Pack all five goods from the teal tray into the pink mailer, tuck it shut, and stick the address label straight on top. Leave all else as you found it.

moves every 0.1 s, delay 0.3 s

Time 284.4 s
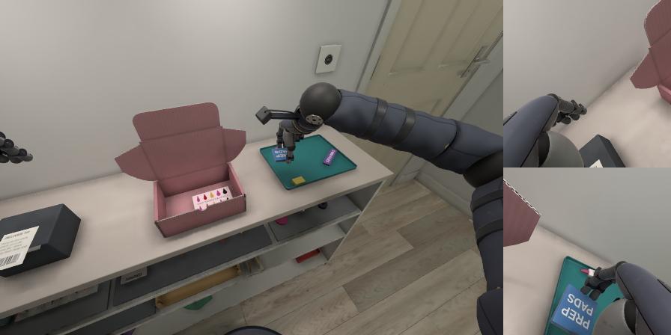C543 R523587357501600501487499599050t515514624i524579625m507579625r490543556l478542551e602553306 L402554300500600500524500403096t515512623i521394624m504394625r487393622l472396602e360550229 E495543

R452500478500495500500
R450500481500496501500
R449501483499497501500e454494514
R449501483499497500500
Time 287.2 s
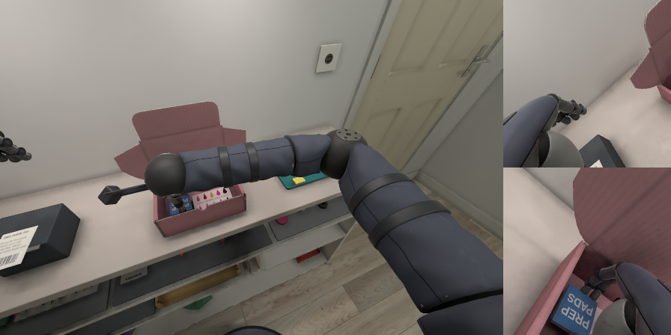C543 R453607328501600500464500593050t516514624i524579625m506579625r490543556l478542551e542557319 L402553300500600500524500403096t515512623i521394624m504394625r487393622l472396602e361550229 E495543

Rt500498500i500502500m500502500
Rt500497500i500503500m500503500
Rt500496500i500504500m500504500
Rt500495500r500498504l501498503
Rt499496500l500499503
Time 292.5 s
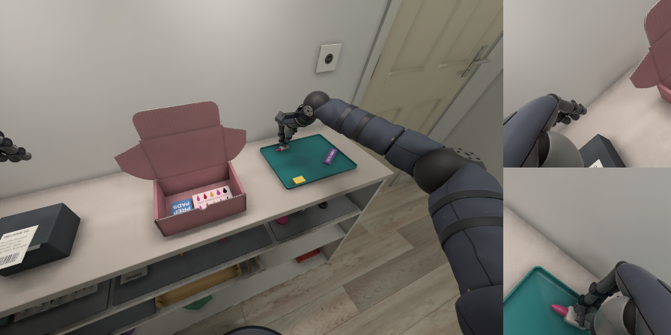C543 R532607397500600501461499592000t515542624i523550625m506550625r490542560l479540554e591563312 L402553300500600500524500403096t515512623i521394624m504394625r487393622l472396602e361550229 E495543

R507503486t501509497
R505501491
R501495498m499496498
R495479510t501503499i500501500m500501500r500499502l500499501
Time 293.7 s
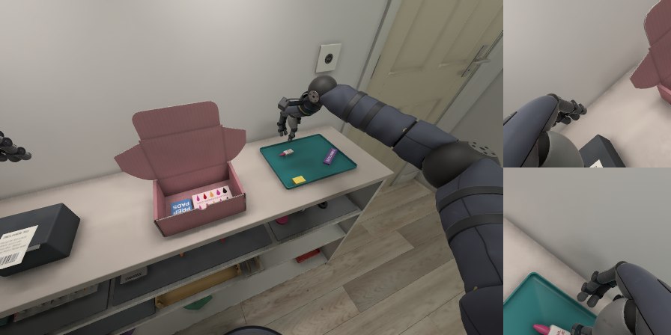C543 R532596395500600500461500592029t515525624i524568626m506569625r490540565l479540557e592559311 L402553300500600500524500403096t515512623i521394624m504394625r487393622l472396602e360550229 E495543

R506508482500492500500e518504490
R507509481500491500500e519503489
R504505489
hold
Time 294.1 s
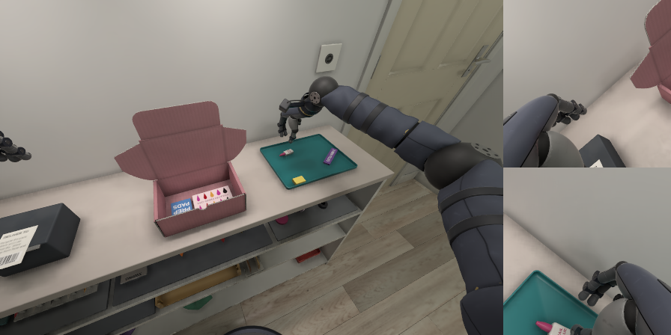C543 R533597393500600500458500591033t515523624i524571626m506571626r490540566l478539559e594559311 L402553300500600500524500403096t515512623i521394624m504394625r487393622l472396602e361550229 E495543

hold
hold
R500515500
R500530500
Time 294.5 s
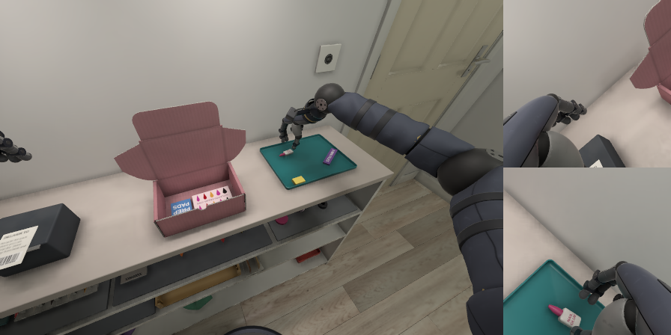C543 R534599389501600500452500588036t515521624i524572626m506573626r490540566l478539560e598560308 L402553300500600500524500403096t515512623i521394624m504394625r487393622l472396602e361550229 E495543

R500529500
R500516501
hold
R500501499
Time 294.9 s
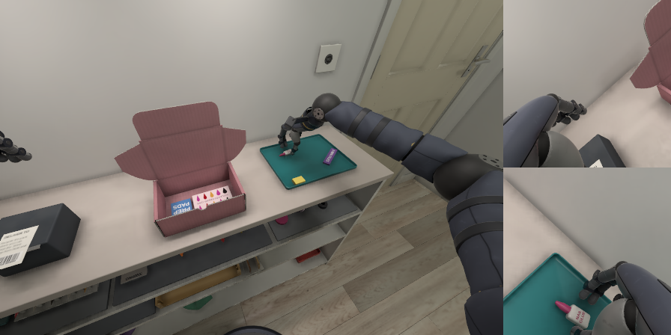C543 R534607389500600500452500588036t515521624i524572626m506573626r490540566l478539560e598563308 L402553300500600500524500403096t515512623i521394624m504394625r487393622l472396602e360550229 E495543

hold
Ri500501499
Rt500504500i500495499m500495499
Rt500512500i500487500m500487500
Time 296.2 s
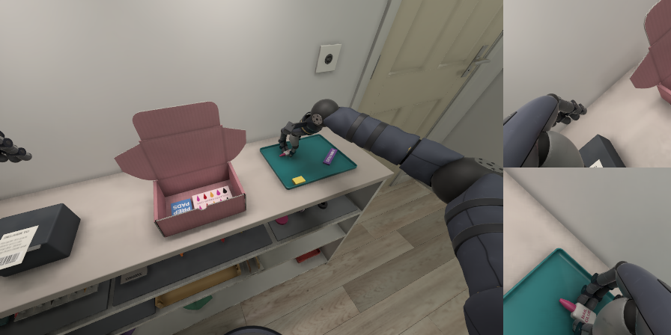C543 R534610389500600500452500588017t515530624i524563625m507563625r490540564l479539558e598565308 L402553300500600500524500403096t515512623i521394624m504394625r487393622l472396602e361550229 E495543

R490458480500501500500r500500497l501501498e506478498
R485466469500502500500
R481476461500503500500t500510498r500501497l500501498
R480484457500503500500
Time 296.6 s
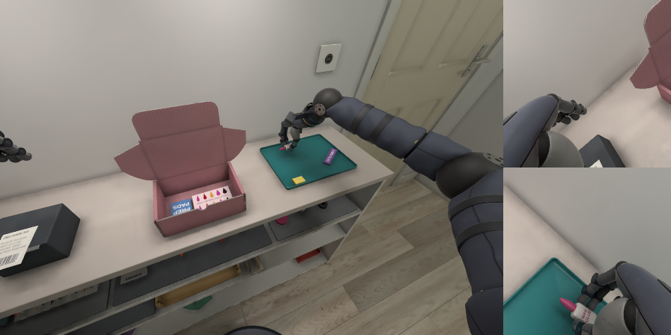C543 R533600387500600500452500588017t515531624i523562625m506562625r490540561l479540555e599561307 L402553300500600500524500403096t515512623i521394624m504394625r487393622l472396602e360550229 E495543

R479491454499502500500
R478494454499502500500t500511497r499501499l500501498
R476497455499503500500
R473498457499503500500
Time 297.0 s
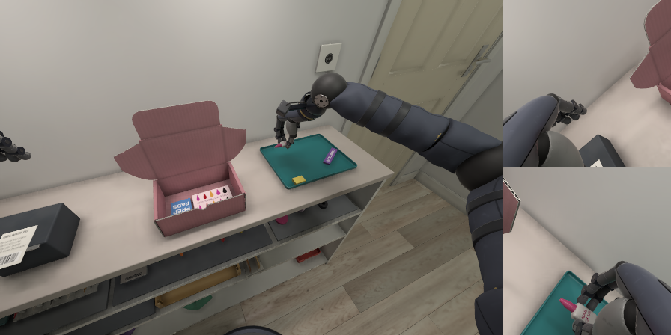C543 R526588372500600501456499590017t515530624i523562625m506562625r491540558l479541553e602555306 L402553300500600500524500403096t515512623i521394624m504394625r487393622l472396602e360550229 E495543

R468499462499502500500r500502499e483494511
R462499467500502500500e475491515
R457500473
R454501478
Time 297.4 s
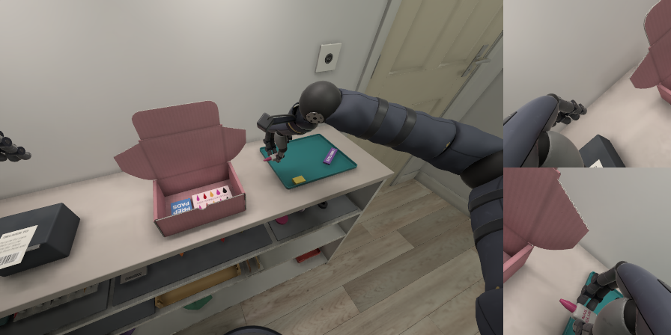C543 R515586353500600501459499591017t515530624i523562625m506562625r490541557l478542551e601554306 L402553300500600500524500403096t515512623i521394624m504394625r487393622l472396602e360550229 E495543

R452500483499500499500
R452501484499501500500
R451501484
R451501484500501500500e448493509
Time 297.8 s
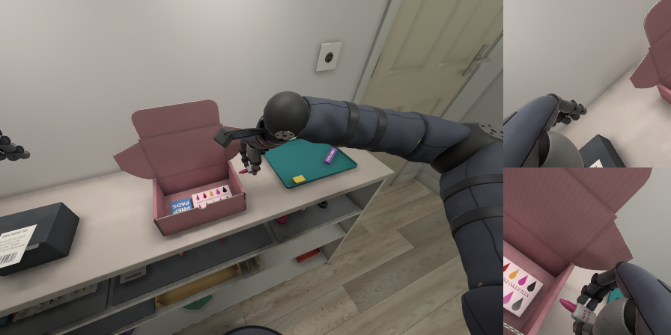C543 R498586341500600501461499592017t515530624i523562625m506562625r490543556l478542551e588550314 L402552300500600500524500403096t515512623i521394624m504394625r487393622l472396602e361550230 E495543

R451500484
R452501484
R452501484
R455500486501501501500
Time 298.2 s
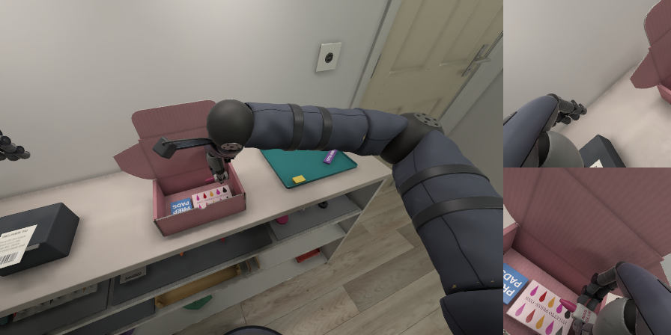C543 R477586334501600500462500593017t515530624i523562625m506562625r490543556l478542551e566549319 L402553300500600500524500403096t515512623i521394624m504394625r487393622l472396602e361550229 E495543

R472500491
hold
hold
R501500500
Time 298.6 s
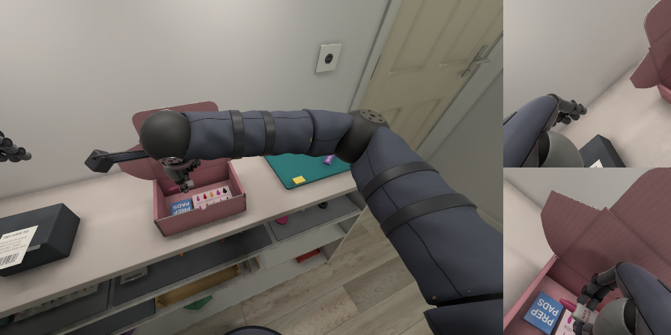C543 R456587328501600500463500593017t515530624i523562625m506562625r490543556l478542551e545548319 L402553300500600500524500403096t515512623i521394624m504394625r487393622l472396602e361550229 E495543

R500503500
R499518502e499506500
R499535504
R500542503
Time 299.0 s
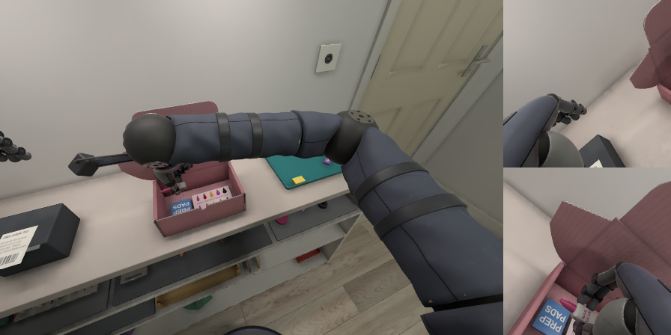C543 R453587327500600501464500593017t515530624i523562625m506562625r490543556l478542551e542548319 L402553300500600500524500403096t515512623i521394624m504394625r487393622l472396602e360550229 E495543

R501539501
R501527500
R500515500t500508498i500496499m500497499
R500506500t500503500i500499500m500499500
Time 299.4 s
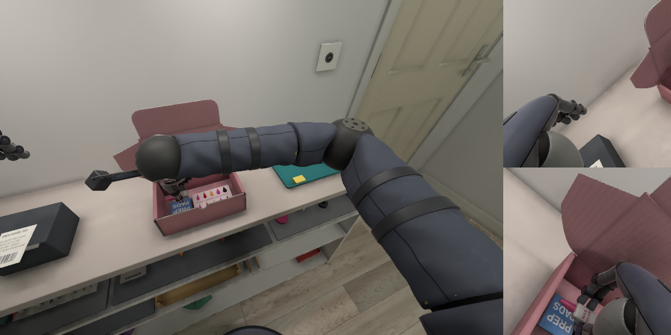C543 R453598328500600500464500593017t515530624i523562625m506562625r490543556l478542551e542553319 L402552300500600500524500403096t515512623i521394624m504394625r487393622l472396602e361550229 E495543

Rt500499500i500501500m500501500
Rt500498500i500502500m500502500
Rt500496500i500503500m500503500
Rt500496500i500503500m500503500
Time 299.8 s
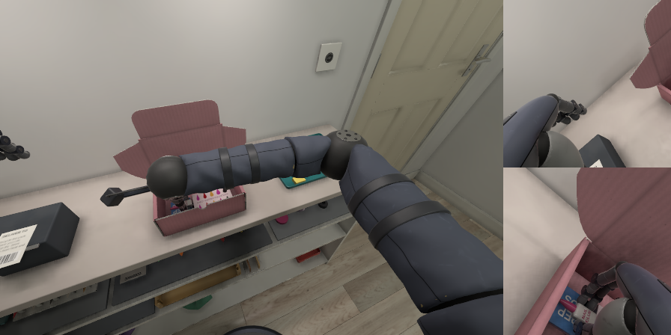C543 R453607328500600501463499593018t514530624i524562625m506563625r490543556l478542551e543558319 L402552300500600500524500403096t515512623i521394624m504394625r487393622l472396602e361550230 E495543

Rt500496500
Rt500496500
hold
hold
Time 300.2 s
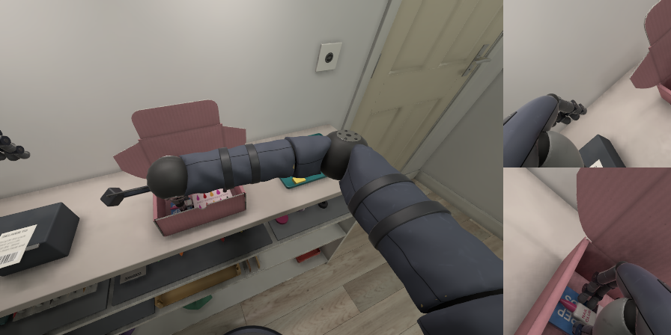C543 R453607328500600500464500593024t514527624i524566625m506566625r490543556l478542551e543558319 L402552300500600500524500403096t515512623i521394624m504394625r487393622l472396602e361550230 E495543

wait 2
R500482499e498486500
R501465498
R502457497500500500500t501500500m500501500r500500503l500499503
R506460498i500501500r500499504
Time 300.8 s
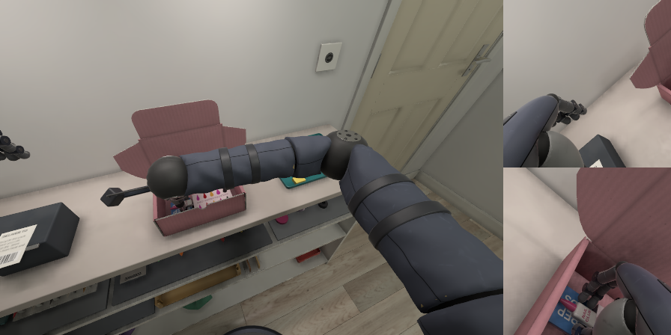C543 R453606328500600500464500593027t514525624i524567625m506567625r490543556l478542551e543558319 L402552300500600500524500403096t515512623i521394624m504394625r487393622l472396602e361550229 E495543

R515465499t500501500r500497505l501498506
R527473498t500501500r500498506l500499503
R536483498i500501500r500500504
R538491498r500501503l500500502e536496501
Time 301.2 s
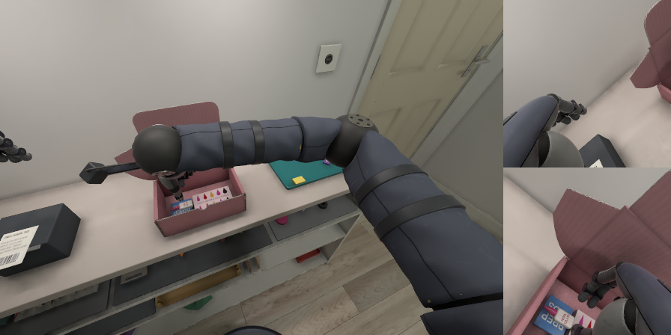C543 R455590327500600501464499593028t515524624i524567625m506568625r490542559l478541553e543550319 L402553300500600500524500403096t515512623i521394624m504394625r487393622l472396602e361550229 E495543

R524497499r500500502e523497500
R508499499
Rl500500502
Rr500500501
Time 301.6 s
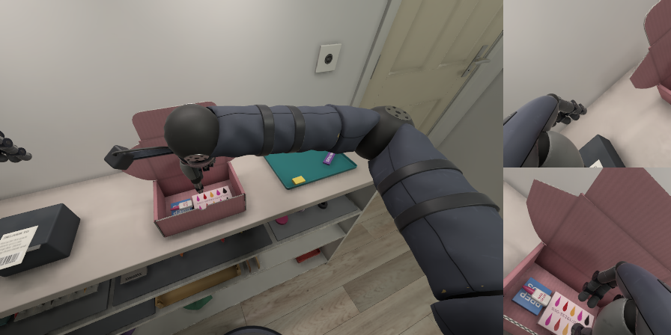C543 R469583326500600501464499593028t515525624i524568625m506568625r490541564l478540557e556547320 L402553300500600500524500403096t515512623i521394624m504394625r487393622l472396602e360550229 E495543

hold
Rt500496501i500506502m500497498
Rt500485502i498518502m499484486
Rt500472501i495528501m499478469l501500500
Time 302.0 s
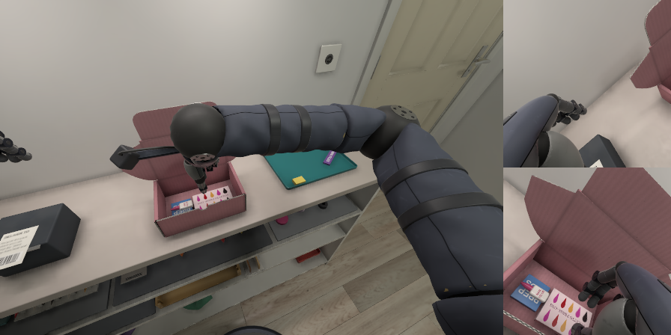C543 R470583326500600500464500593028t515525624i524568625m506568625r490540566l478540559e558546320 L402553300500600500524500403096t515512623i521394624m504394625r487393622l472396602e361550229 E495543

Rt500469499i495529498m500481458
Rt500476497i494521496m501491465l501499500
Ri495510497m501497483
Rm501499494
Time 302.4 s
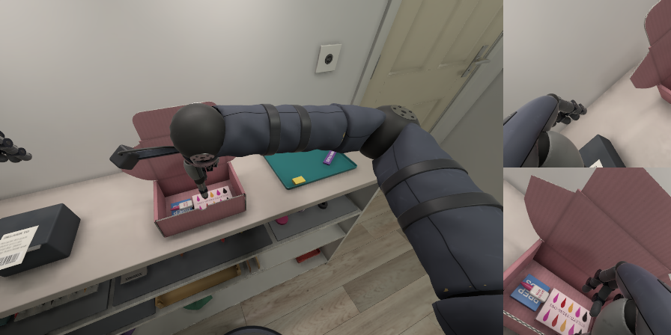C543 R470583326500600500464500593049t515506626i521591628m505548603r490541566l478540559e558546320 L402553300500600500524500403096t515512623i521394624m504394625r487393622l472396602e361550229 E495543

Rm500500496
R503501502t500503501i500497501
R520503509500498500500t500511501i500489501
R538506516500496500500i500487501
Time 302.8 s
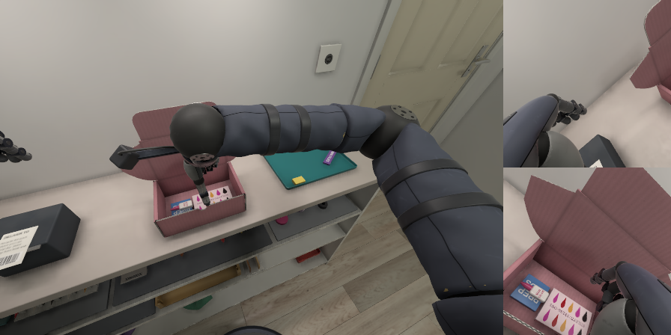C543 R470583326500600500464500593071t515488623i515605624m506543577r490541566l479539559e558546320 L402553300500600500524500403096t515512623i521394624m504394625r487393622l472396602e361550229 E495543

R547508520500494500500t500512500i500486496
R548508521500494500500t500509496i500487488
R547508520500494500500t500511490i501487483e553509484
R546508520500494500500t501512483i501489487e550509481
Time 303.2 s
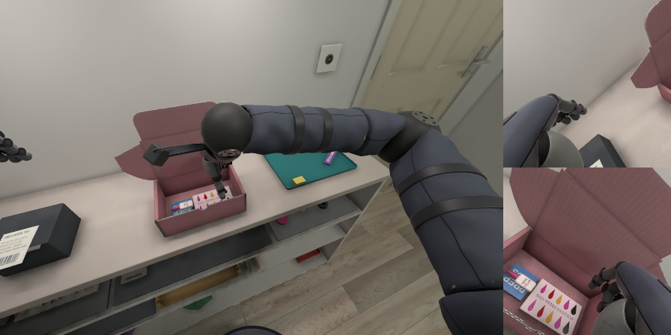C543 R481585331500600501460499592055t515499625i515593625m506543574r490541566l479539559e567548319 L402553300500600500524500403096t515512623i521394624m504394625r487393622l472396602e361550229 E495543

R546508521499495500500t501509486i501491494e547509478 Le500499498
R547507522499495500500t501510491i500497499e543508477
R546506524500493500500t500504497i501497500e540506475
R544505525500492500500t500503499e533506476
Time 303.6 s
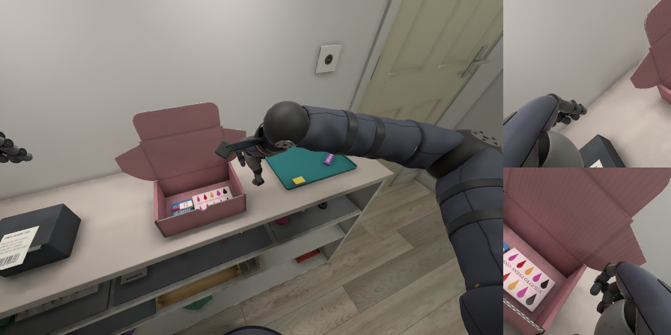C543 R501589339500600501452500588032t516513612i516577608m506543574r490541566l479539559e590554313 L402554300500600500524500403096t515512623i521394624m504394625r487393622l472396602e361551229 E495543

R544504526500491500500t500500499i501498499
R543504527500491500500t500503499i500496498m500500498r500500498l500500499
R543504529500490500500t500500499i500499499m501500500r500499500l500500501
R542504529500490500500t500502500i500497500m500500499r500500499l500500499
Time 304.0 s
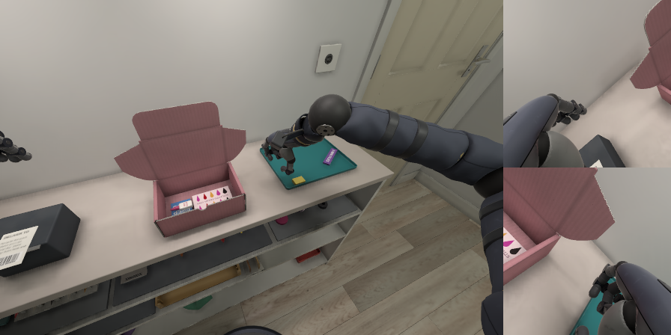C543 R520591350500600500443500582024t516519607i517573608m506543574r490541566l479539559e607557302 L402553300500600500524500403096t515512623i521394624m504394625r487393622l472396602e360550229 E495543

R542503529501490500500i499502501m500500501r500500501l500500501
R542503529501490500500
R543505529500490500500
R543508528500490500500i500501500
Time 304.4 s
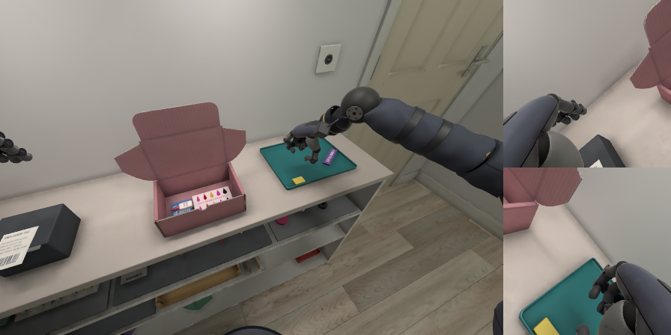C543 R539593362500600500432500573021t516521606i517570607m506543573r490540565l479539559e615559295 L402554300500600500524500403096t515512623i521394624m504394625r487393622l472396602e360550229 E495543

R541511528501491499500e497502503
R540515527501493499500
R539519526500495500500
R536521523500496500500
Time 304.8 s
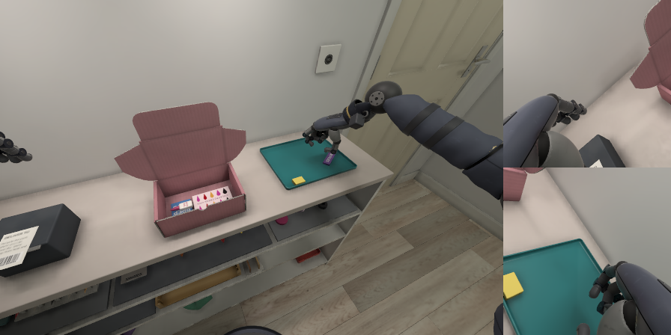C543 R557596374499600500422499562021t516522606i517572608m506543574r490540566l479539560e616561293 L402554300500600500524500403096t515512623i521394624m504394625r487393622l472396602e360550229 E495543

R523515514
hold
hold
hold
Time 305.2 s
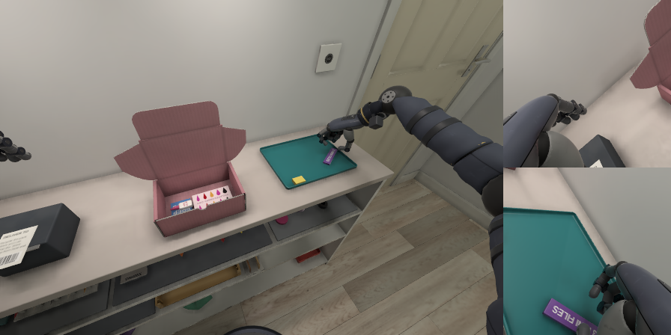C543 R573603384499600500417500557021t516522606i517572608m506543574r490540566l479539560e612563297 L402553300500600500524500403096t515512623i521394624m504394625r487393622l472396602e360550229 E495543

R500516500
R501530501
R500528501
R500515500
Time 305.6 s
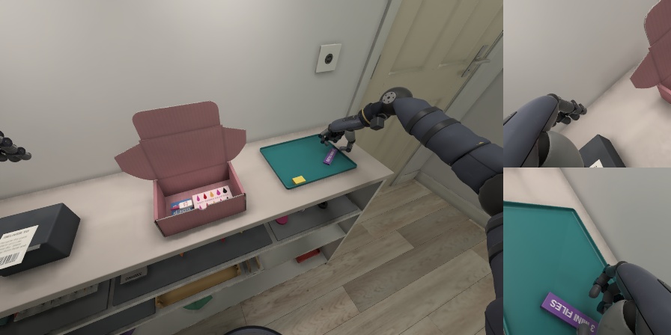C543 R573604385500600501417499556021t516522606i517572608m506543574r490540566l479539560e612564297 L402553300500600500524500403096t515512623i521394624m504394625r487393622l472396602e361550229 E495543

R500506499
hold
hold
hold
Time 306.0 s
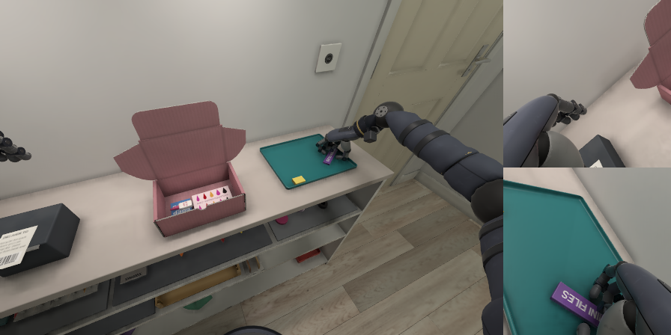C543 R573614385500600500417500556021t516522606i517572608m506543574r490540566l479539560e611568297 L402553300500600500524500403096t515512623i521394624m504394625r487393622l472396602e360550229 E495543

Rt501508500i501492500
Rt501512500i501488500
hold
Rt500499499i500500499
Rt500500498i500499498m500500498r500500498l500501498
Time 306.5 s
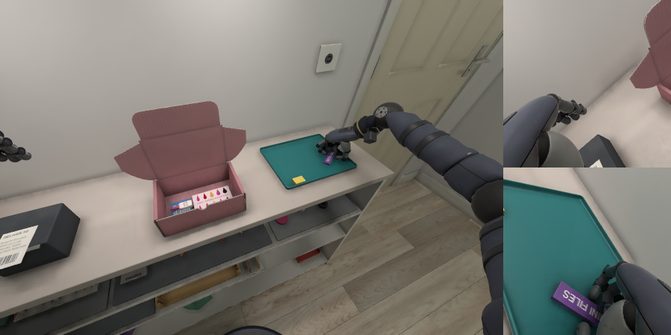C543 R573614385500600500417500556016t517525606i517569608m506543574r490540566l479539560e612568297 L402553300500600500524500403096t515512623i521394624m504394625r487393622l472396602e361550229 E495543

Rt501502497i501497497m500500497r500500497l501500497
R500498500m500500497
R499494500t501505499i501495499m500500497r500500497l501501497
R497482499t500505499i501494499m500500497r500500497l501500497
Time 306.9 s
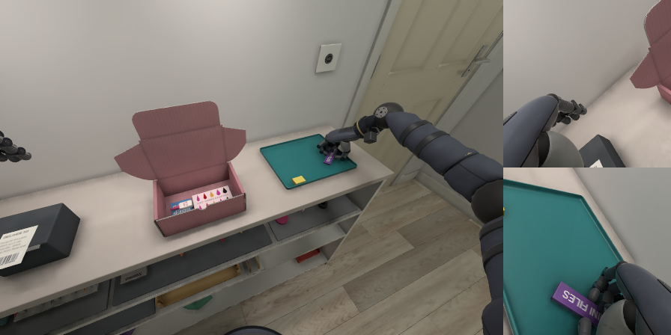C543 R573614385500600500417500556011t517528606i518565607m506543573r490540565l479539559e612568297 L402553300500600500524500403096t515512623i521394624m504394625r487393622l472396602e360550229 E495543

R494465497m500500497e503482500
R485459490500503500500t500506498i501494498m500500497r500500497l500500498e507480497
R473465481500507500500m500500497l500500498
R464475475500509500500
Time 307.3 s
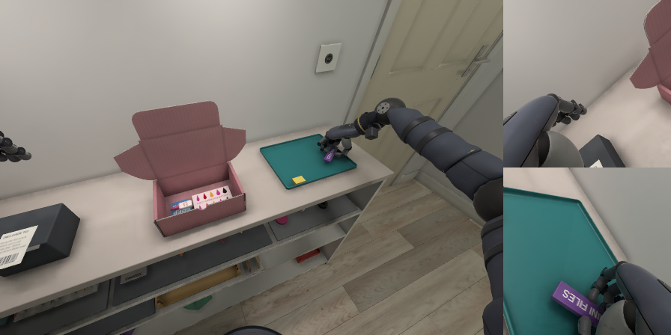C543 R573609384500600500418500557010t518529606i518564607m506543569r490540561l479540555e612567297 L402553300500600500524500403096t515512623i521394624m504394625r487393622l472396602e360550229 E495543

R460482473500510500500m500500497r500501498l500501498
R457487472499510500500
R456491472499510500500
R456494472500509501500m500501499r499501499l500501499
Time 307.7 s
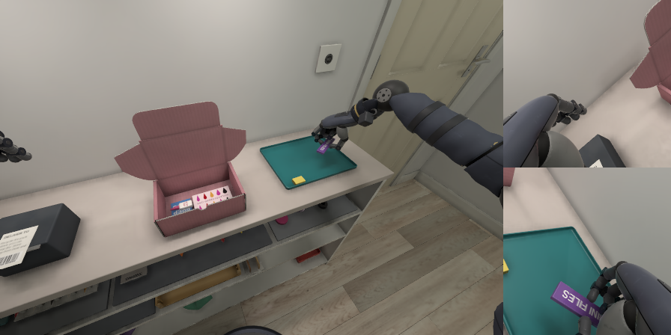C543 R560595376500600501424500565010t518529606i518564608m506543566r491540559l479540553e616561294 L402553300500600500524500403096t515512623i521394624m504394625r487393622l472396602e360550229 E495543

R456497471500509501500e496494505
R457498470499510500500
R457498471499510500500m500501499r500501499
R455498472500509500500
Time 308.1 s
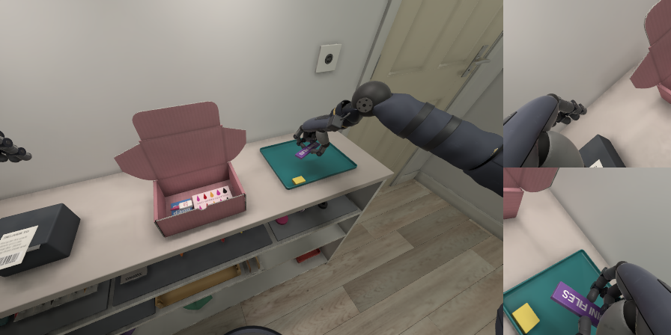C543 R542592364500600501434499575010t518530606i518564608m506544564r490541557l479541551e616559293 L402553300500600500524500403096t515512623i521394624m504394625r487393622l472396602e361550229 E495543

R455499473500509500500
R454499475500509500500
R453499477499508501500
R451500480500506500500e458493526
